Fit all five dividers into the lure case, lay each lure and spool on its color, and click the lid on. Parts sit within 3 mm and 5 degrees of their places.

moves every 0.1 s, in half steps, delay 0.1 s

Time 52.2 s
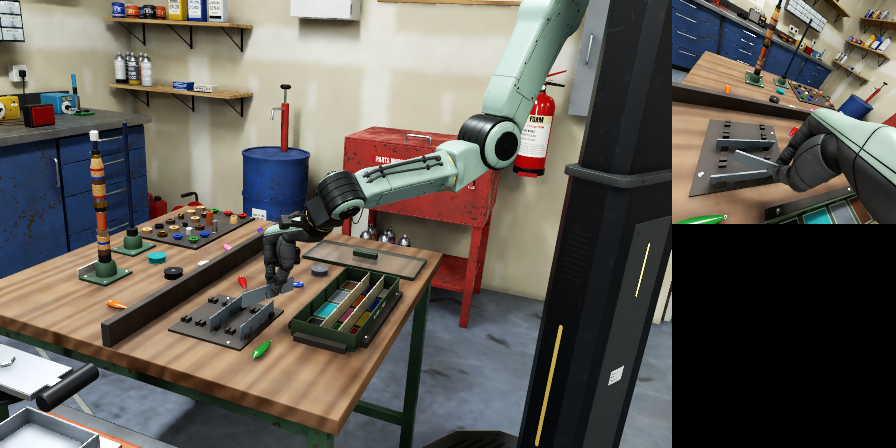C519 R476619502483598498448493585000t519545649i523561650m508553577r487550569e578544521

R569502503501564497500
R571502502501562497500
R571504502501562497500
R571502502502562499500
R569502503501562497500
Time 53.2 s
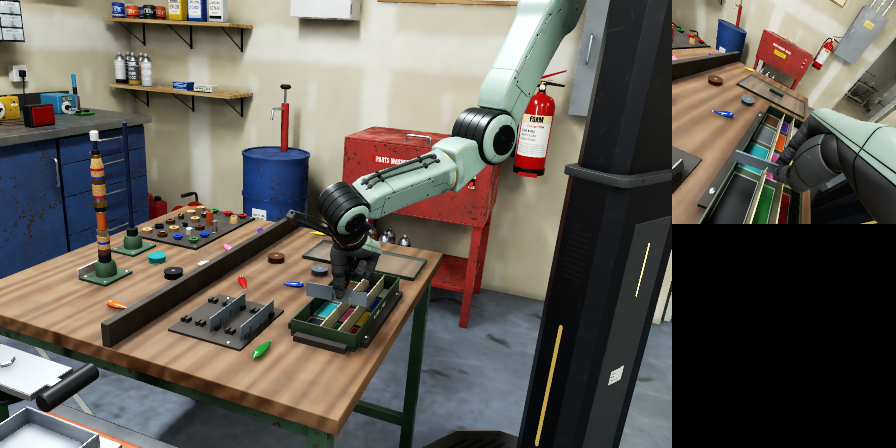C519 R511621504489599513548493587000t519545649i523561650m508553577r487551567e573540513

R504506500499506498500
hold
hold
R502502503499500505500t503514496i501495498m500501499r500501500
R503504505497502511500
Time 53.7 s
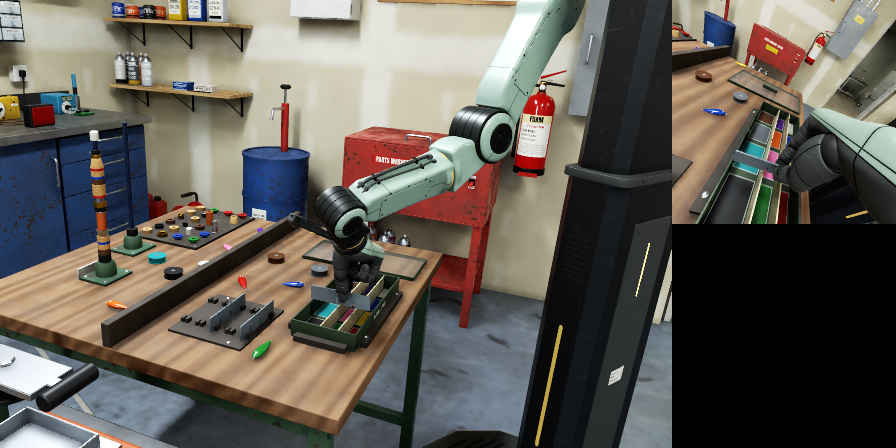C519 R512623504490599513552494585000t519545649i523561650m508553577r487551567e572540513

R505506504496502512500
R505506504496500509500
R502508503499500505500
R501510502
R501508497
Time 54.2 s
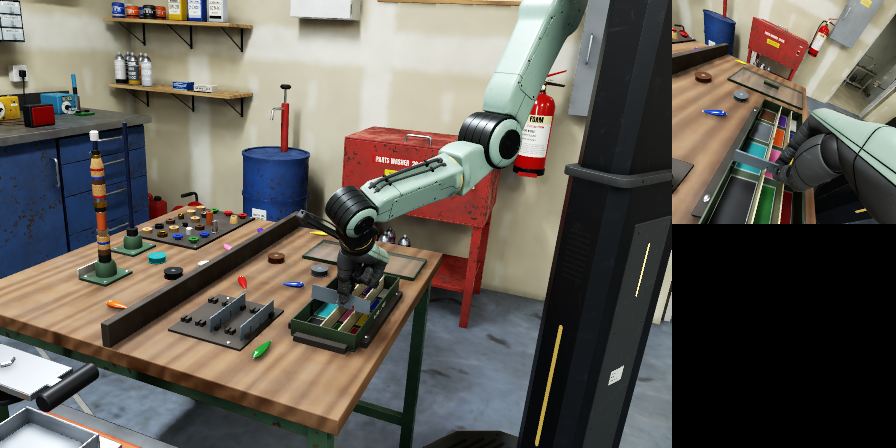C519 R513625505482598511553500585000t520545649i523561650m508554576r487552567e577543516

R504504495
R503504498499500498500
R501506502497500495500
R498508504497500495500
R497508502497500495500
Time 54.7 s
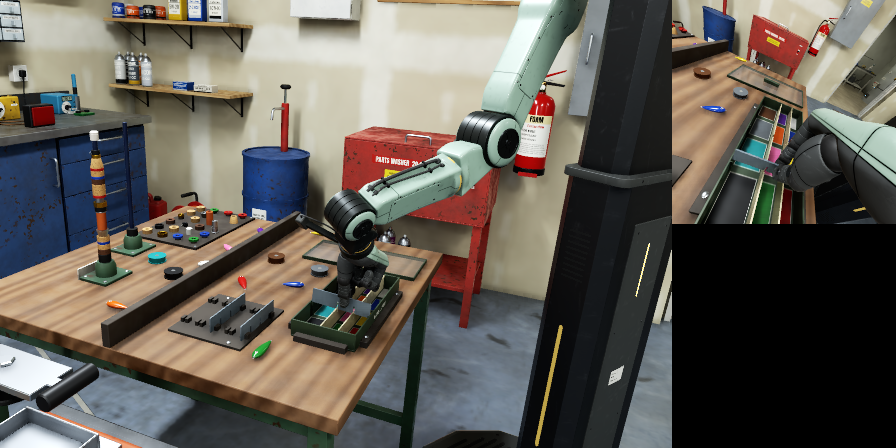C519 R513626505485598510553500585000t520545649i523561650m508554576r487552567e576542515

R497512499
R499516498
R500518500
R501518502
R498518501
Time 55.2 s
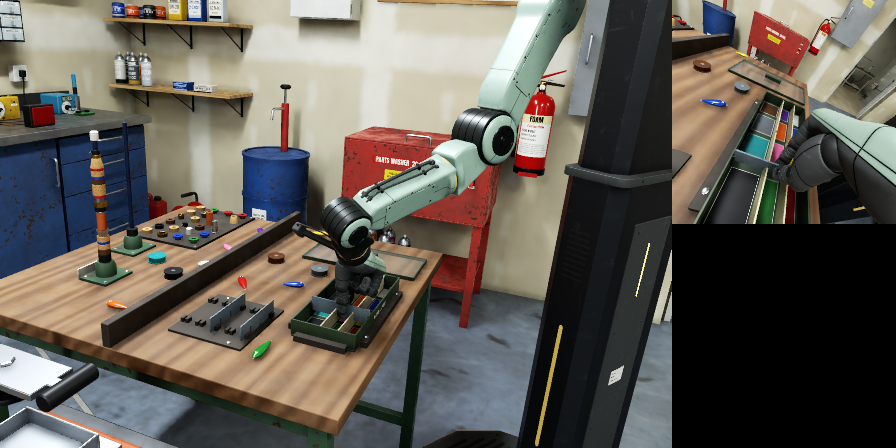C519 R513631504486599509553500585000t520545649i523561650m508554576r487552567e574541514

R500516500
R500510500
R500506500
hold
hold
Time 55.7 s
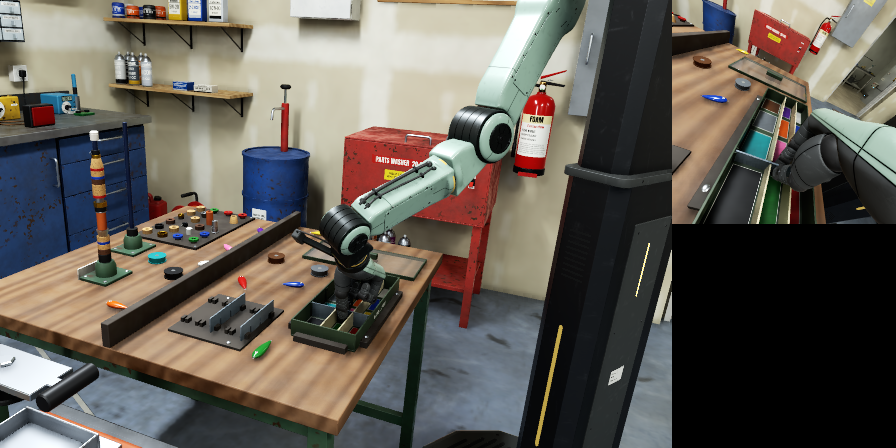C519 R512634505486599509553500585000t520545649i523561650m508554576r487552567e572540513

Rt502511497i501497499
R500500500t501504499i500499500
R500498500t500499500i500501500
hold
R501496502t500499500i500501500
hold
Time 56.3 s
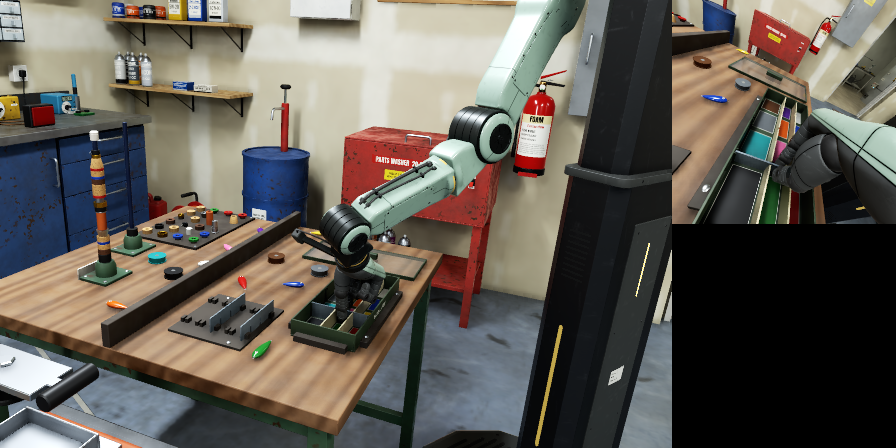C519 R512633505486599509553500585000t520543650i523561650m508554576r487552567e572540513

R500494500t501498499i499505501
R500488500t501495499i498514502m500499504r500499503
R500472500t500492499i496521502m500498508r500499506
R497456499501496497500t500495500i498515500m500498509r500499506
R481444495501480497500t500499500i500503498m500499508r500499507
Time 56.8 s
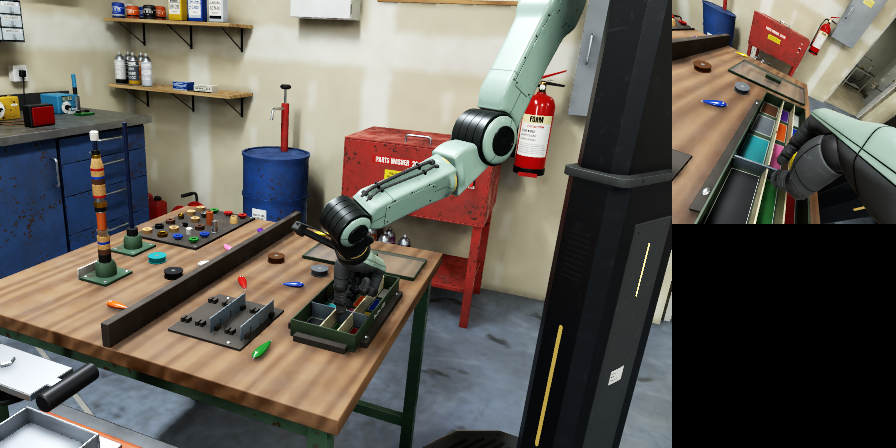C519 R512628505486599509553500585008t520536649i521574652m508553582r487551572e574541515

R462438490500462496500t500503500i501497498m500500506r500499506
R448438487501450495500i500497500m500500503r500498505
R441442487503444493500t500503500i500498500m500501502
R440442485503440493500
R440442485504440495500
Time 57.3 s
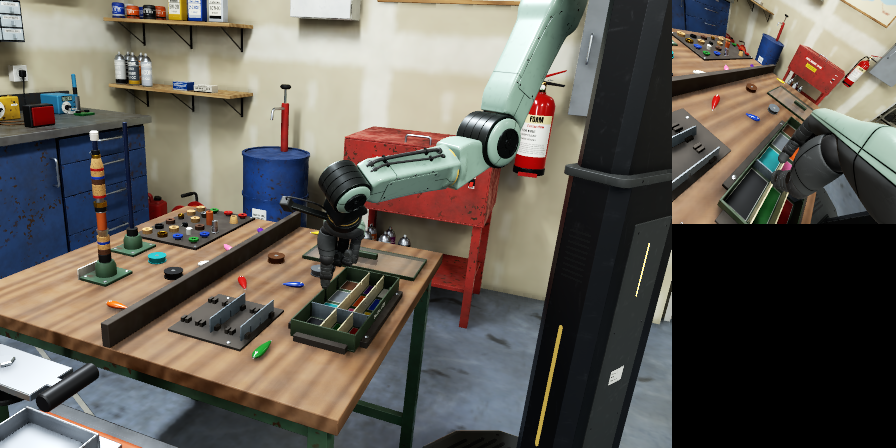C519 R499610501490599504509497600005t520539649i521573650m508553589r487548579e577542516

R440442485504440495500
R440442485504440495500t499500500
R440442485505438497500
R440442482506438499500
R440442482506440499500
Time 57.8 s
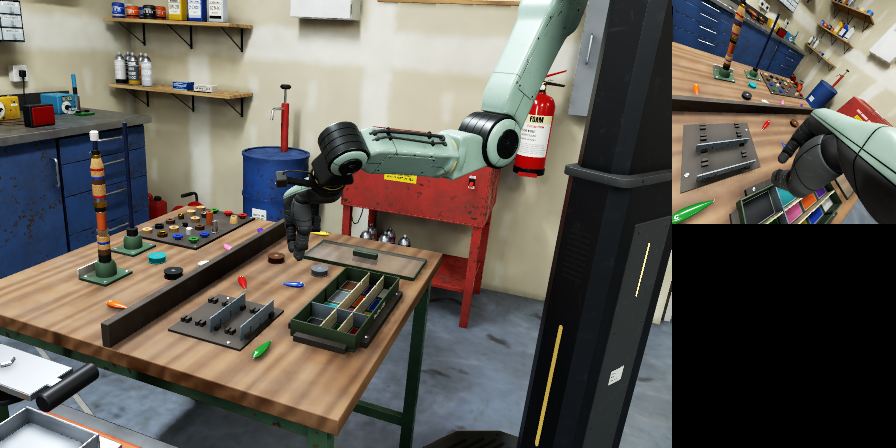C519 R484596498493600503458494590004t519539649i521573650m508553589r487548580e577543517

R441444484504442500500
R445448486504446500500
R453456488504452500500
R462464488503462501500
R472472491501472502500
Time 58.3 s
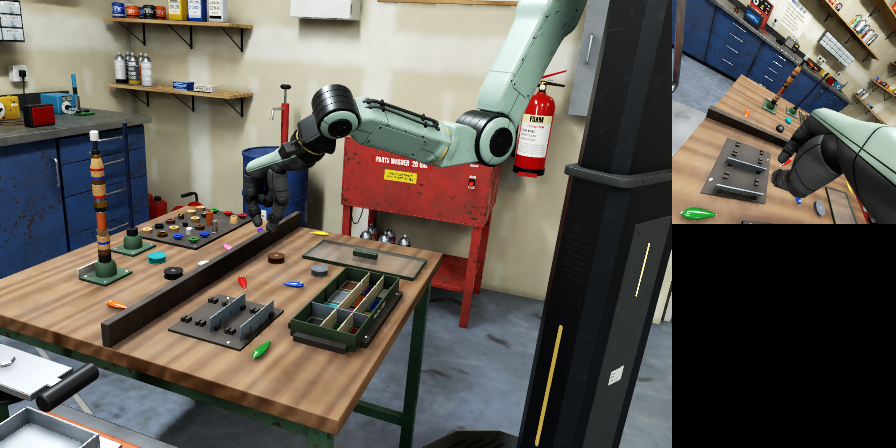C519 R469582494493600505420492559004t519539649i521573650m508553589r487548580e575542518

R484484496501484502500
R496496500
hold
hold
hold
R500506500
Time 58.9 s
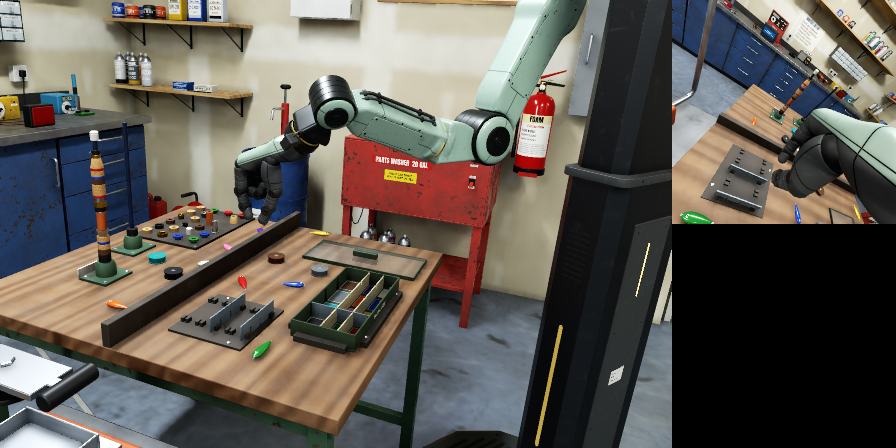C519 R466580493492600505414491550004t519539649i521573650m508553589r487548580e574542519

R502516499e500516500
R502528499e500532500
R500538500e500542500
R500546500e500542500
R500552500e503542501
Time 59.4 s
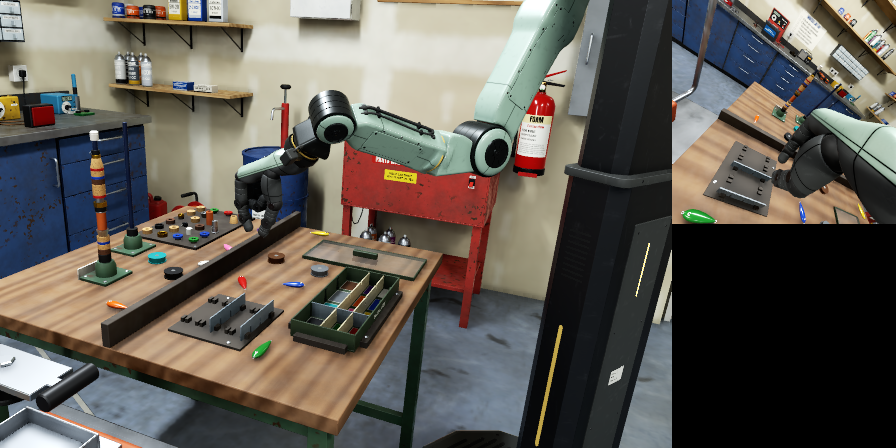C519 R467587493492600505414491551004t519539649i521573650m508553589r487548580e574548519

R500548500e503542501
R500540500e500542500
R500542500e500542500
R500540500e500542500
R500540500e500542500
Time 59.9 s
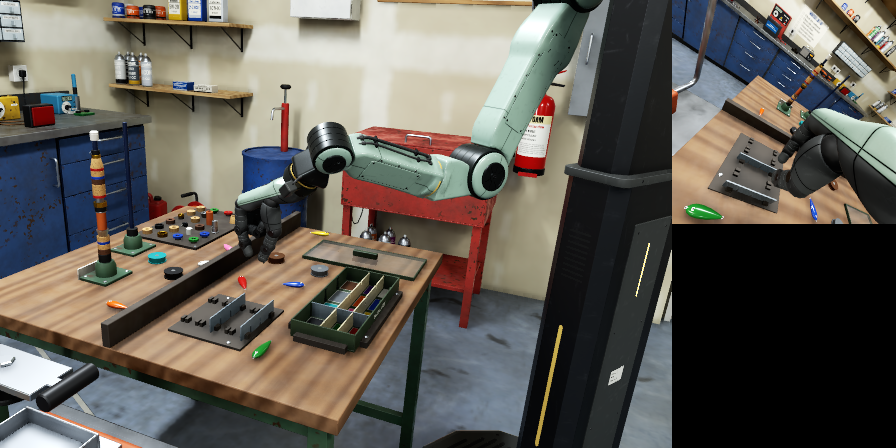C519 R467600493492600505414491551004t519539649i521573650m508553589r487548580e574559519

R500540500e500542500
R500542500e500542500
R500540500e500542500
R500542500e501542502
R500542500e501542502
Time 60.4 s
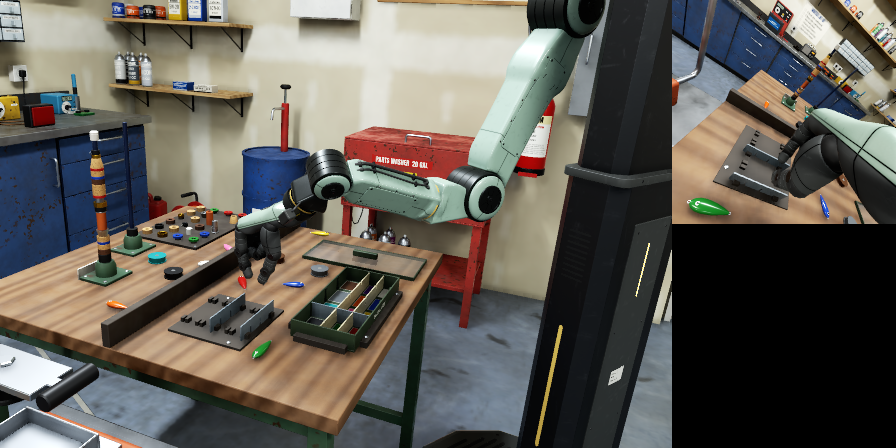C519 R466611493492600505414491551004t519539649i521573650m508553589r487548580e574571519

R501540502e501542502
R500538500e500542500
R500540500e500542500
R500536500e500542500
R500526500e500538500
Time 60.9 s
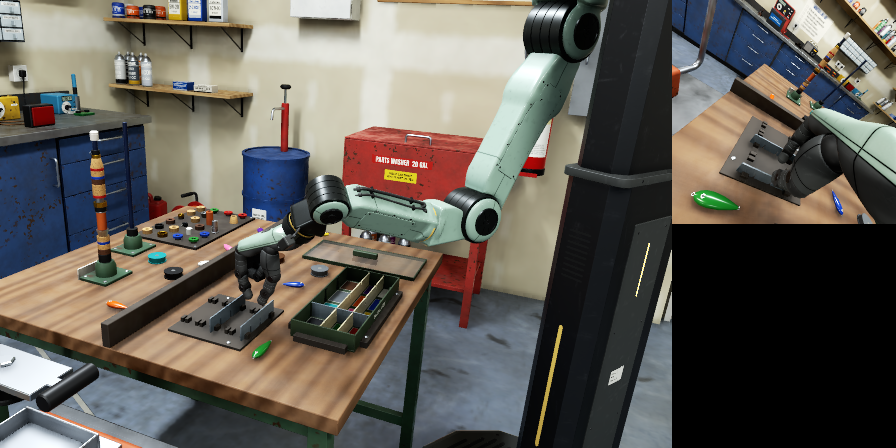C519 R466623493492600505414491551004t519539649i521573650m508553589r487548580e574582519

R500514500e500524500
hold
hold
R501518502
R501534502
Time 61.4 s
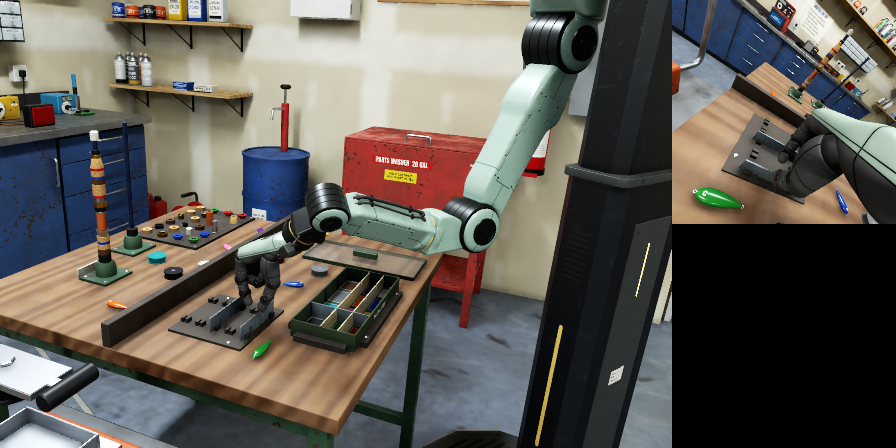C519 R466625493492600505414491551004t519539649i521573650m508553589r487548580e573588519

R501538502
R500530500
R500518500
hold
hold
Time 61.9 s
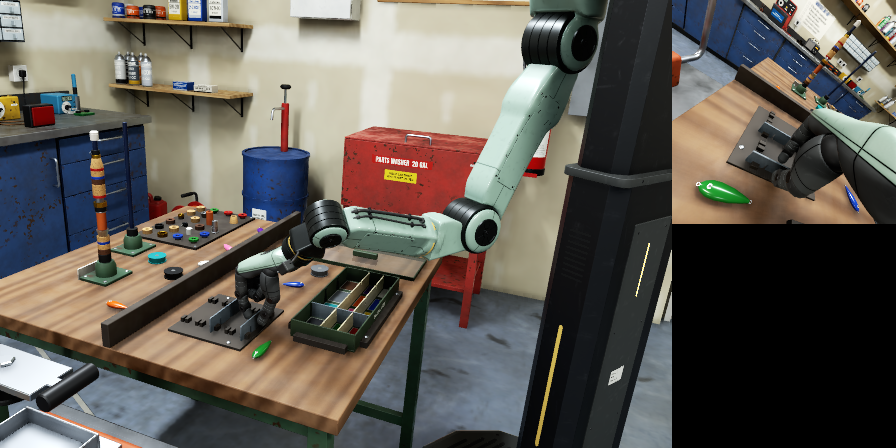C519 R466633493492600505414491551004t519539649i521573650m508553589r487548580e574588519

Rt500502500i500498500
Rt500505500i500494500
Rt500505500
Rt500505500i501494500
Rt500505500i501494500
Rt500505500
Rt500501500
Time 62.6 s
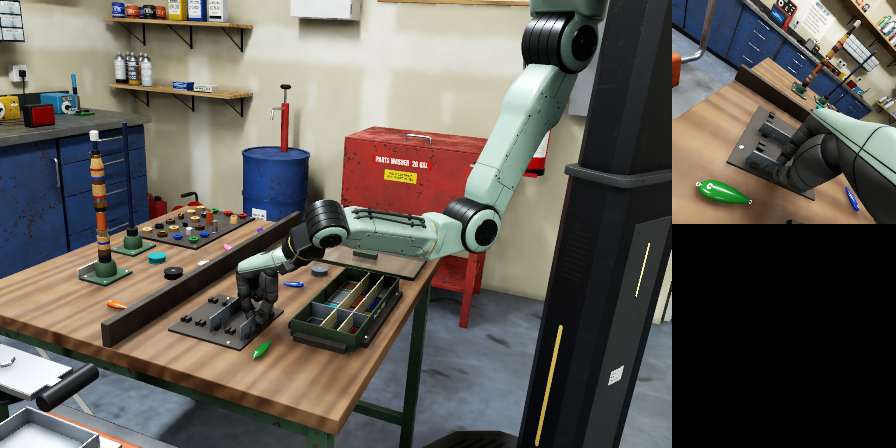C519 R466633493492600505414491551000t519546649i522566651m508553589r487548580e574588519

Rt501504498i501494498m500500499r500500499
Rt501508497i501490497m500500496r500500497
Rt501512496i502489496r500500496
Rt501511496m500500496
R500496500t501512496i502489496m500500496r500500497
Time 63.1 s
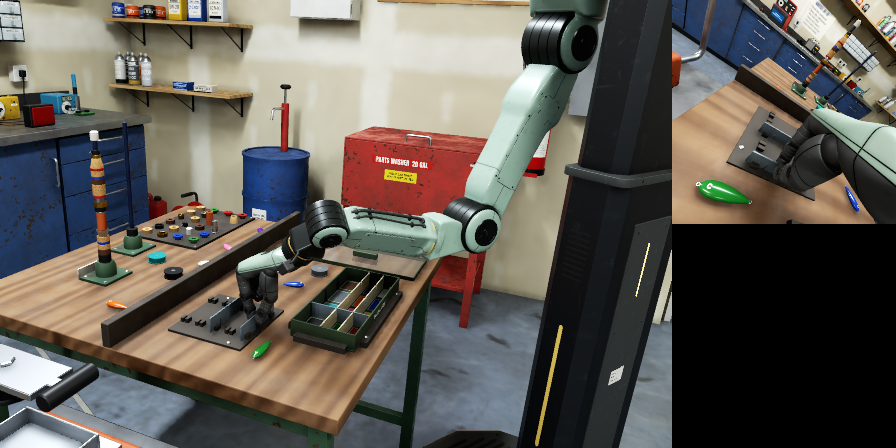C519 R466633493492600505414491551000t519546649i522563651m508553586r487548577e574588519

R500478500m500500496r500500497
R504458502500496500500m500500496r500500497
R523450514500480500500m500500496r500501497
R544456527500462500500r500501497
R559472537500450500500m500500497r500501497
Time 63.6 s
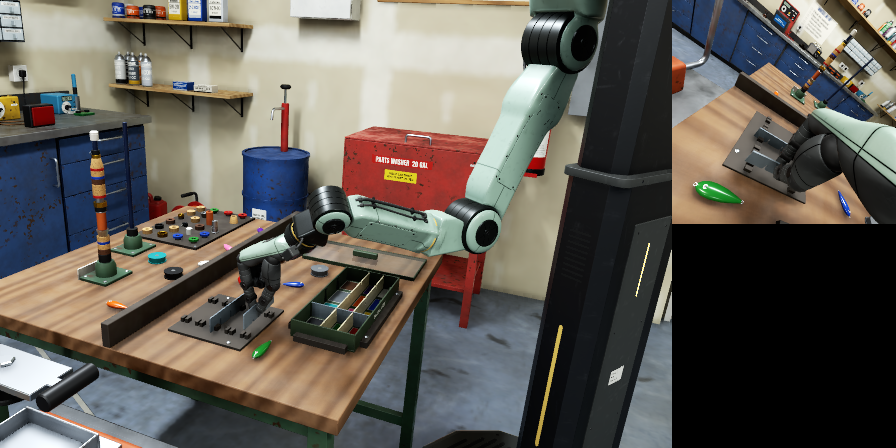C519 R468625494492600505411491545000t519547648i522563650m508553580r487549572e577589521

R569488540500442500500
R569494540500440500500m500501497r500501498
R567496541500442500500
R566496540499442498500
R563496539499444498500t502511497r500502499
